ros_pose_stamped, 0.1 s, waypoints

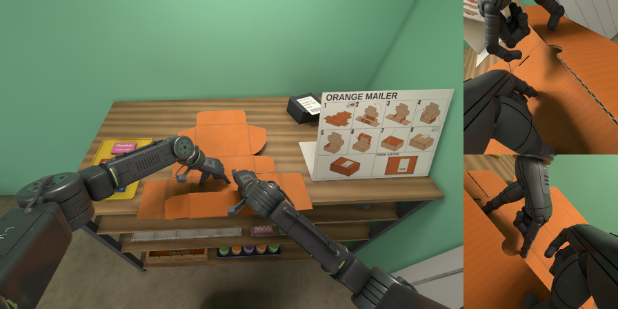R 484 -44 45, 21 6 -98, 94 27 22, 32, tips 13 8 91, 13 70 92, 6 37 62, -8 34 56, -17 33 50. L 533 33 10, 0 1 -100, -3 100 1, 61, tips 12 11 103, 12 -89 104, 5 -37 62, -9 -33 56, -17 -32 50. Base. Head -3 49. Camera 126 -3 632, 65 -3 -76, -5 -100 0
right_pose: {position: {x: 0.4839, y: -0.0439, z: 0.0450}, orientation: {x: 0.597, y: 0.794, z: 0.087, w: 0.066}}
right_gripper: {position: 0.0324}
right_thumb: {thumb_x: 0.0127, thumb_y: 0.0081, thumb_z: 0.0909}
right_index: {index_x: 0.0130, index_y: 0.0697, index_z: 0.0916}
right_middle: {middle_x: 0.0056, middle_y: 0.0366, middle_z: 0.0624}
right_ring: {ring_x: -0.0082, ring_y: 0.0338, ring_z: 0.0558}
right_little: {little_x: -0.0174, little_y: 0.0326, little_z: 0.0500}
left_pose: {position: {x: 0.5334, y: 0.0334, z: 0.0103}, orientation: {x: -0.016, y: 1.000, z: 0.004, w: 0.002}}
left_gripper: {position: 0.0609}
left_thumb: {thumb_x: 0.0123, thumb_y: 0.0107, thumb_z: 0.1031}
left_index: {index_x: 0.0119, index_y: -0.0889, index_z: 0.1036}
left_middle: {middle_x: 0.0049, middle_y: -0.0366, middle_z: 0.0622}
left_ring: {ring_x: -0.0086, ring_y: -0.0335, ring_z: 0.0563}
left_little: {little_x: -0.0175, little_y: -0.0324, little_z: 0.0503}
base: {forward: 0.0000, left: 0.0000, turn_left: 0.000}
head: {pan: -0.052, tilt: 0.861}

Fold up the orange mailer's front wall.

right_pose: {position: {x: 0.4929, y: -0.0451, z: 0.0341}, orientation: {x: 0.598, y: 0.796, z: 0.078, w: 0.061}}
right_gripper: {position: 0.0305}
right_thumb: {thumb_x: 0.0117, thumb_y: 0.0098, thumb_z: 0.0903}
right_index: {index_x: 0.0128, index_y: 0.0698, index_z: 0.0924}
right_middle: {middle_x: 0.0056, middle_y: 0.0366, middle_z: 0.0623}
right_ring: {ring_x: -0.0082, ring_y: 0.0338, ring_z: 0.0562}
right_little: {little_x: -0.0171, little_y: 0.0326, little_z: 0.0501}
left_pose: {position: {x: 0.5315, y: 0.0342, z: 0.0023}, orientation: {x: -0.019, y: 1.000, z: 0.008, w: 0.000}}
left_gripper: {position: 0.0595}
left_thumb: {thumb_x: 0.0135, thumb_y: 0.0092, thumb_z: 0.1030}
left_index: {index_x: 0.0142, index_y: -0.0904, index_z: 0.1028}
left_middle: {middle_x: 0.0049, middle_y: -0.0366, middle_z: 0.0621}
left_ring: {ring_x: -0.0086, ring_y: -0.0336, ring_z: 0.0559}
left_little: {little_x: -0.0176, little_y: -0.0323, little_z: 0.0506}
base: {forward: 0.0002, left: 0.0000, turn_left: 0.000}
head: {pan: -0.045, tilt: 0.861}
